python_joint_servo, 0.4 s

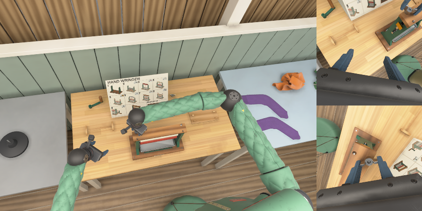R joints 93 -2 -93 88 -87 86 -36, 653 324 255, 0 0 -100, 81 59 0, 41. L joints 93 97 -95 120 -76 57 -30, 602 542 274, 38 -42 -83, -74 -67 0, 78. Torso joints 683. Base. Camera 222 437 1462, 42 -21 -89, -27 -96 10
right.servo_j([1.622, -0.043, -1.631, 1.534, -1.525, 1.506, -0.623])
right.gripper.move(0.041)
left.servo_j([1.631, 1.694, -1.664, 2.099, -1.323, 1.001, -0.517])
left.gripper.move(0.078)
torso.move(0.683)
base.move(0.000, 0.000, 0.000)

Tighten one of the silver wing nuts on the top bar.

right.servo_j([1.635, -0.047, -1.649, 1.530, -1.508, 1.489, 0.057])
right.gripper.move(0.028)
left.servo_j([1.629, 1.693, -1.665, 2.097, -1.323, 0.999, -0.519])
torso.move(0.684)
